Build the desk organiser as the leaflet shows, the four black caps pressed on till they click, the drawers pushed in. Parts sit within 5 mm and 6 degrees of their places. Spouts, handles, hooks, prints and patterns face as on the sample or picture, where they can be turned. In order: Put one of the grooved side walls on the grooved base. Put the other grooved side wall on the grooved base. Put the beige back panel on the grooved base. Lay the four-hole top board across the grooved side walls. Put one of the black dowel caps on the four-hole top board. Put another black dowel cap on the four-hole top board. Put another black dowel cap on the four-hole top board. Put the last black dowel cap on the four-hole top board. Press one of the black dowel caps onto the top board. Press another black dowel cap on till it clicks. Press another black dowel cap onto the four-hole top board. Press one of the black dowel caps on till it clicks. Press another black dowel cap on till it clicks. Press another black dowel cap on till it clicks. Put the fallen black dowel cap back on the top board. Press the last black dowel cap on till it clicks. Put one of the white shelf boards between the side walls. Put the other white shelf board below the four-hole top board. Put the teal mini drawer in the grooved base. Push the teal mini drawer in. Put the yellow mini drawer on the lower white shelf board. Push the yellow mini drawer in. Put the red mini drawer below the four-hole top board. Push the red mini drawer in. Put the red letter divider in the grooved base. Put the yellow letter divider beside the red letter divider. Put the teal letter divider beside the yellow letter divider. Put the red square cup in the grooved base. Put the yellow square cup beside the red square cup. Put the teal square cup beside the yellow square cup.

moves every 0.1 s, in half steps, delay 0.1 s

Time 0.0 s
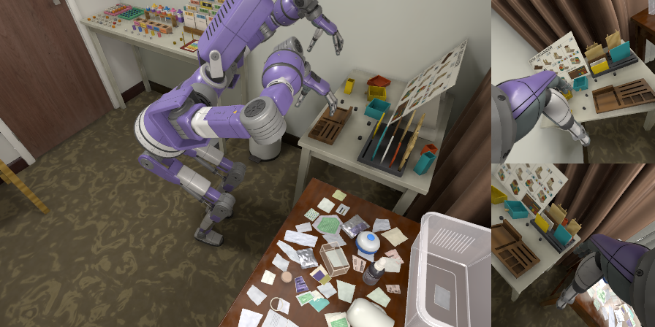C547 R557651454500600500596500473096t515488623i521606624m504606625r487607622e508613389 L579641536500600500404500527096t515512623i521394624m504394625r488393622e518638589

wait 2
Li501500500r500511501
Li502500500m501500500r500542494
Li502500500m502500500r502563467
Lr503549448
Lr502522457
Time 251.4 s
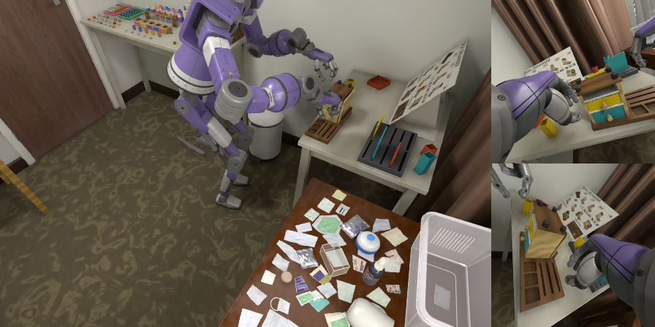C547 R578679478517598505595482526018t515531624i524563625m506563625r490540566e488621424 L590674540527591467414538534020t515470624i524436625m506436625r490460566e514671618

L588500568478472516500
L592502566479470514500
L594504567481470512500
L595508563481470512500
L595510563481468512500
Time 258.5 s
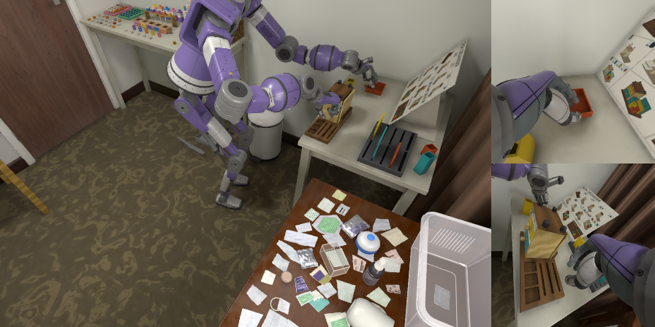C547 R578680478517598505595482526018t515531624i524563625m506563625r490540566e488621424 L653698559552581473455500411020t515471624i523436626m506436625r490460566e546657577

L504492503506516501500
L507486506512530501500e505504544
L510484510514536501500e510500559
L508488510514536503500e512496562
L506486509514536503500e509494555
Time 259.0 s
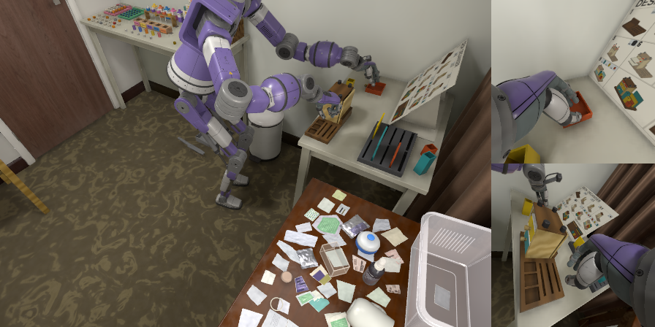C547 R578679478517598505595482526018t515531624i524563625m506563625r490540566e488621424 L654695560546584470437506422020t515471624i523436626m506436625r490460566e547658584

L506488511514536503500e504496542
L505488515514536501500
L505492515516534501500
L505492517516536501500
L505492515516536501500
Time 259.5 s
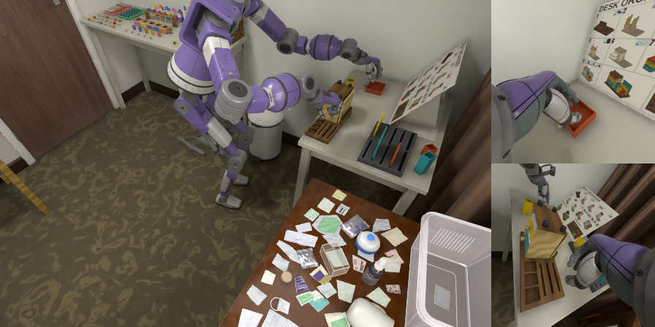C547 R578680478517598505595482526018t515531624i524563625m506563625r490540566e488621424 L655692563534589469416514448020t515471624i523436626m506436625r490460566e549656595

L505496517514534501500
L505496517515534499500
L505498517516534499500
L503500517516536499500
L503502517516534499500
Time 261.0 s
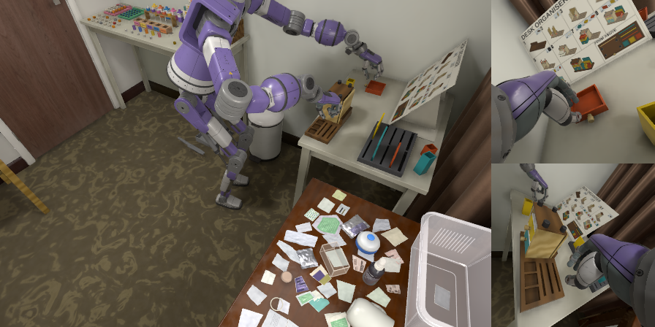C547 R578680478517598504595482526018t515531624i524563625m506563625r490540566e488621424 L656697575517598488414521546020t515471624i523436626m506436625r490460566e557642613

hold
L500500500500502500500
hold
hold
L500512500
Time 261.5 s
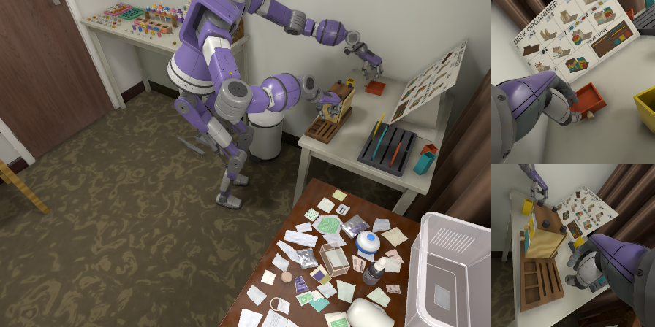C547 R578680478517598505595482526018t515531624i524563625m506563625r490540566e488621424 L655698575517598489417521552020t515471624i523436626m506436625r490460566e558641611

L500524500t500498500i500502500m500502500
L500532500t500496499i500503499m500502499
L502530500t500498500i500503500m500502500
L500524498t500496500i500505500m500504500
L500514500
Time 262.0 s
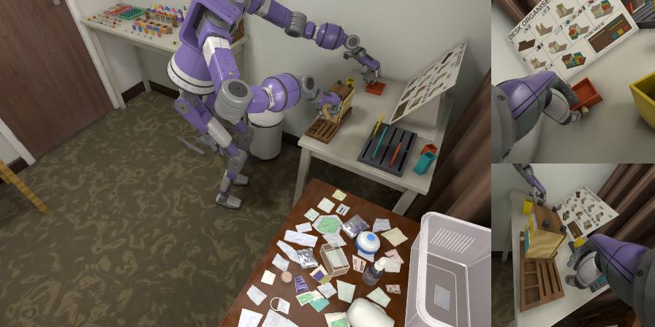C547 R578680478517598504595482526018t515531624i524563625m506563625r490540566e488621424 L655705575517598489417520552015t515468624i523439625m506438625r490460566e558642607

L500506500t500496500i500505500m500505500
Lt500496500i500505500m500505500
Lt500496500i500505500m500505500
Lt500496500i500506500m500505500
L500494500t499500500i500502500m500503500
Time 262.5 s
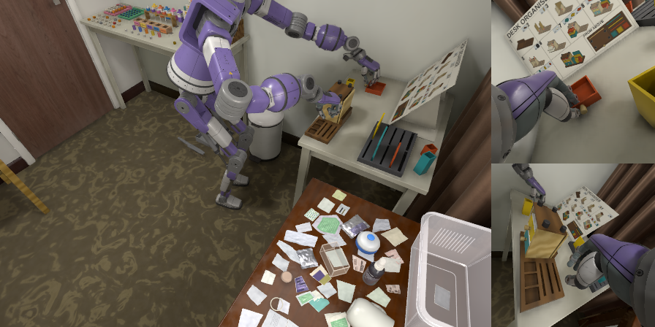C547 R578680478517598505595482526018t515531624i524563625m506563625r490540566e488621424 L655706575517598489417521552002t515463624i524446626m506445625r490460566e559642606

L500486500t500495498i499503498m500501498
L500474500t501489496i499504497m500503497r500500497
L500466500t502486495i499505497m500504497
L500476502t502488496r500500497
L500490500i498506498m499506498r500500497
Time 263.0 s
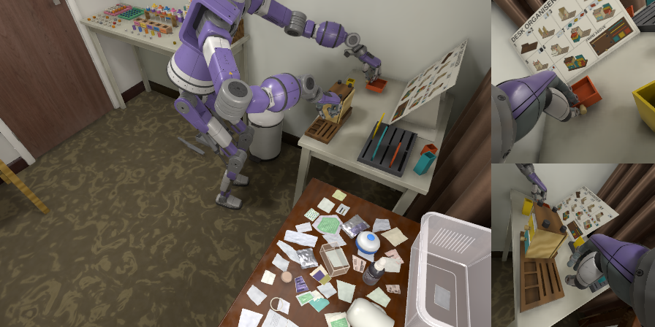C547 R578680478517598505595482526018t515531624i524563625m506563625r490540566e488621424 L656701575517598489417521552000t515461624i524447625m506446625r490460563e558642609

hold
Lr500500497
hold
Lr500499497
L495494503
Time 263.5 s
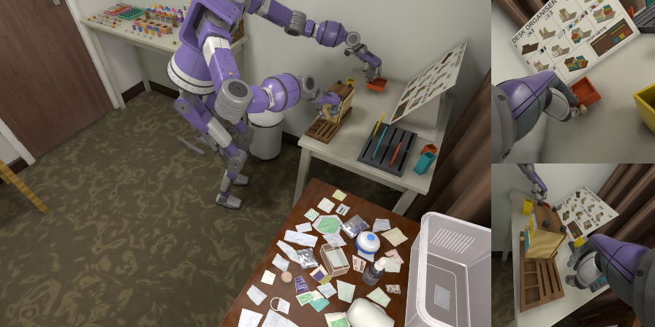C547 R578680478517598505595482526018t515531624i524563625m506563625r490540566e488621424 L656700575517598489417520552000t515461624i523446625m506446625r490460559e558642610

L477462514500504498500
L454430523500506498500t501489496r500499499e464494595
L431418516500506500500e455486605
L416422499500506500500
L412432483500508500500r500499499
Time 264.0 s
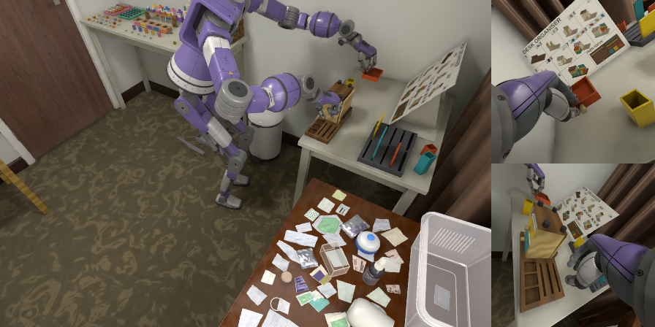C547 R578679478517598505595482526018t515531624i524563625m506563625r490540566e488621424 L645686578518598489419521555000t515461624i523446625m506446625r490458557e552641626

L407436476502508500500
L406444472502506502500
L403450467500506502500
L402456461500506502500
L400460459500506502500
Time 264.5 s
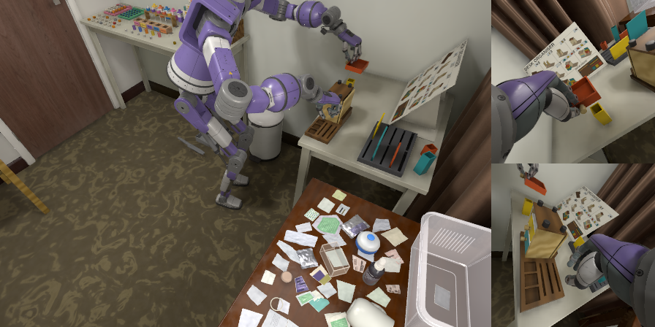C547 R578680478517598505595482526018t515531624i524563625m506563625r490540566e488621424 L621670571518598489423521560000t515461624i523447625m506446625r490457556e541637642

L399468454499506504500
L398474452501506506500
L400480448501506506500
L401488446499506504500
L404500441499506504500
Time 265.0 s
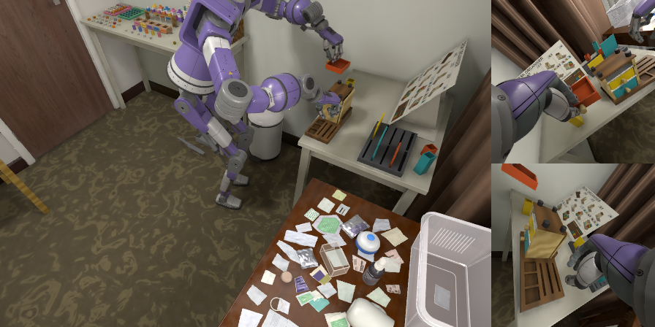C547 R578680478517598505595482526018t515531624i524563625m506563625r490540566e488621424 L594663559515598489425519564000t515461624i523447625m506446625r490457556e537636646

L407512436501506506500
L421530430501504506500
L436544427499502504500e504558442
L468550438500502502500
L497546454
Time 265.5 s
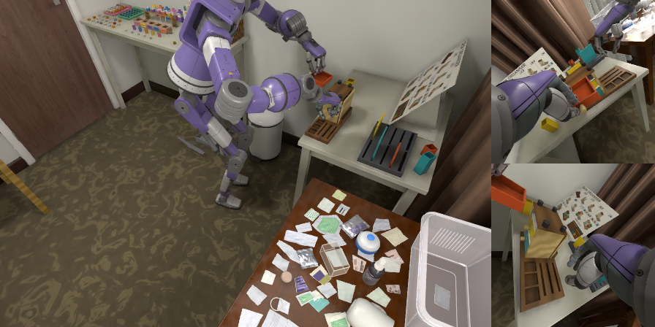C547 R578680478517598504595482526018t515531624i524563625m506563625r490540566e488621424 L573670541511599488427516566000t515461624i523447625m506446625r490457556e537648635

L509532475
L506516489
hold
L500502500
R500500500
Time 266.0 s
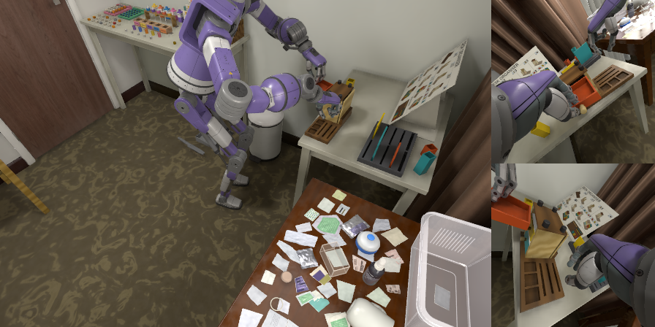C547 R578679478517598504595482526018t515531624i524563625m506563625r490540566e488621424 L575676536511599488427516566000t515461624i523447625m506446625r490457556e537653629

L500500500
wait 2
L502500498500502500500
L505500497502504498500
L507500495
L507500495
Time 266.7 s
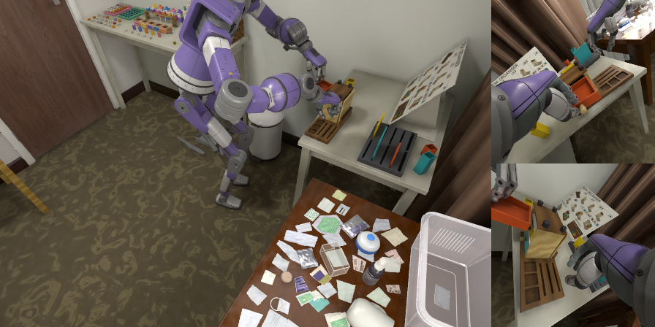C547 R578679478517598504595482526018t515531624i524563625m506563625r490540566e488621424 L575676536511599489428516567000t515461624i523447625m506446625r490457556e538653629

L507500495498500498500
L507500495497500495500
L508502500495500495500
L512506502493500492500
L514508501493500492500
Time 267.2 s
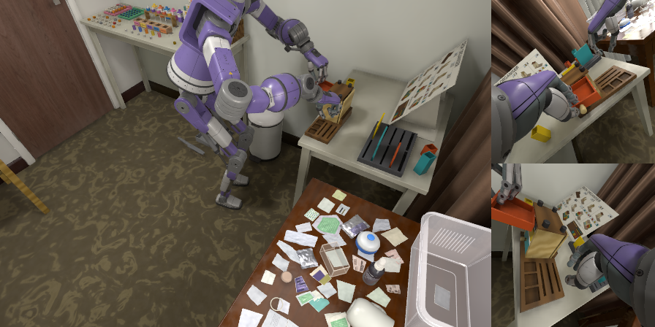C547 R578679478517598505595482526018t515531624i524563625m506563625r490540566e488621424 L577676535514598487429519568000t515461624i523447625m506446625r490457556e538653629

L511506494493498494500
L506504483496488497500
L499502477498480498500
L497500483500484500500
L499500494500492500500
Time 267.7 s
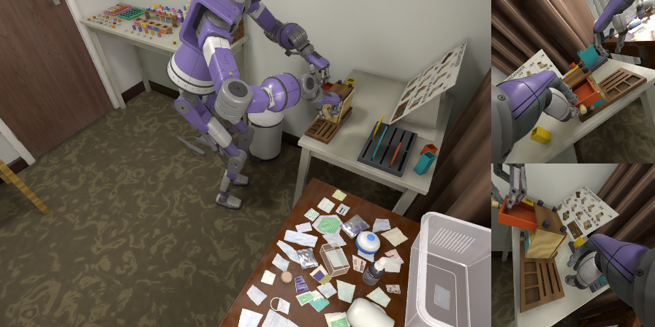C547 R578680478517598504595482526018t515531624i524563625m506563625r490540566e488621424 L579677532519597484425525561000t515461624i523447625m506446625r490457556e535657626

hold
hold
hold
L517500485
L534500474502500502500t501492497i499505498m500504497
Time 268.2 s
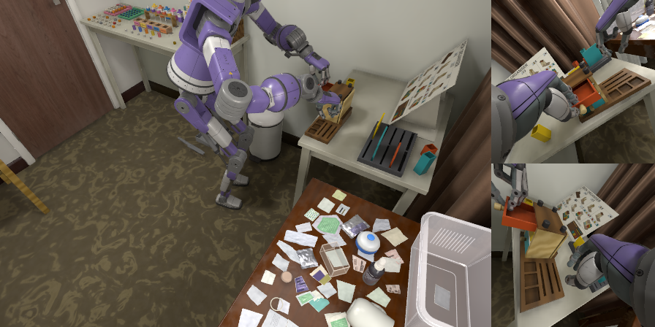C547 R578679478517598505595482526018t515531624i524563625m506563625r490540566e488621424 L580678531520597485423524558000t515461624i523447625m506446625r490457556e535658624

L529498479t500497499i500502499m500501499
Lt500501500i500499500m500499500
L500500500t500501500i500498500m500499500
Lt500502500i500498500m500498500
Lt500502500i500498500m500498500
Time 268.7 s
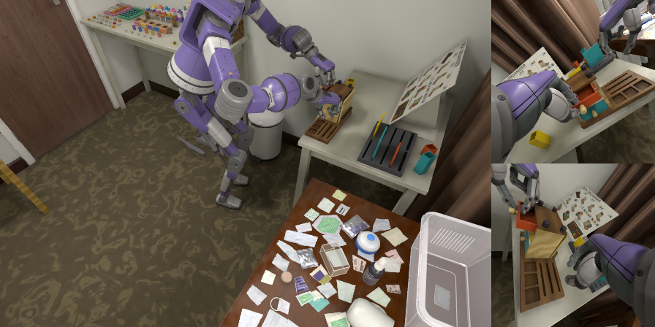C547 R578679478517598504595482526018t515531624i524563625m506563625r490540566e488621424 L584677528518597486422523559003t515463624i524445625m506445625r490457556e538659619

Lt500505500i500493500m500494500r500501502
Lt500505500r500501505
Lt500503500m500496500r500503506
Lr500502506
L500496500r500501505
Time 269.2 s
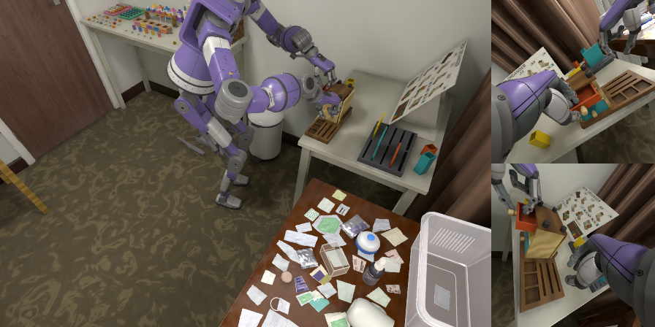C547 R578679478517598505595482526018t515531624i524563625m506563625r490540566e488621424 L584677528519597486422523558015t515468624i524438625m506439625r490459560e538659619

L500480500
L496466501r500500502
L476474509495500493500
L451490518489500485500e461506539
L438500524487500483500
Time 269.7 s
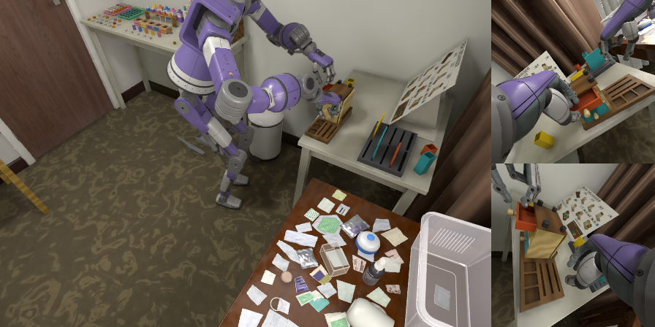C547 R578680478517598505595482526018t515531624i524563625m506563625r490540566e488621424 L582673528520597485423525558016t515468624i524438625m506438625r490460566e538658620

L441506520487500483500
L465530511490500488500
L494550499494500491500
L510540492497500495500
L517516487
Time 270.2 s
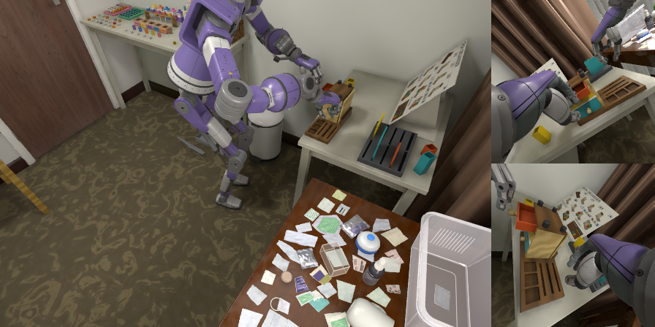C547 R578679478517598505595482526018t515531624i524563625m506563625r490540566e488621424 L572679532533591475427541555016t515469624i524438625m506438625r490460566e524661629

L526500481
L532500476
L532500474
L531500478m501499501e523500476
L521502486e517498487
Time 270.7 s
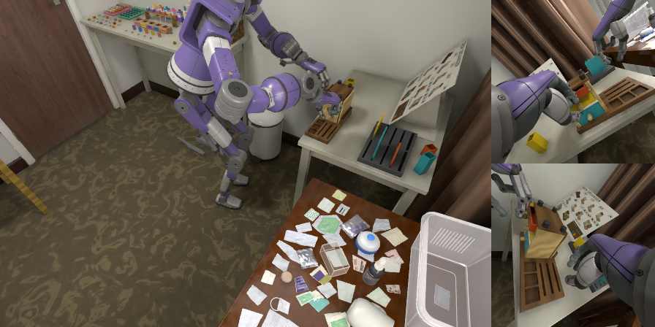C547 R578679478517598504595482526018t515531624i524563625m506563625r490540566e488621424 L579679526533591475427542555015t515469624i524438625m506439625r490460566e527663624

L509500494e507498495
hold
hold
hold
L498478510
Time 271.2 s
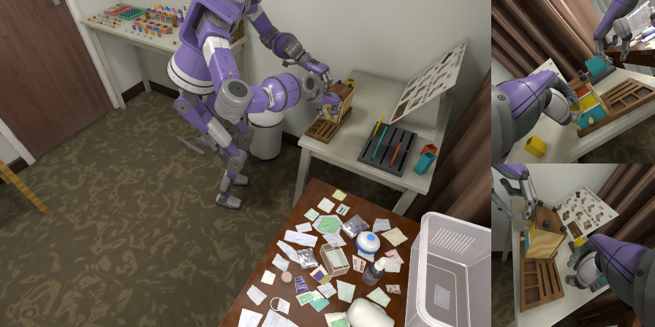C547 R578679478517598504595482526018t515531624i524563625m506563625r490540566e488621424 L581680525533591475427542555016t515469624i524438625m507438626r490460566e530662622

L499452516498500502500
L516432510490498508500
L540424496483498515500e548472494
L546414487487498512500e561466482
L542406486495500503500e565464471
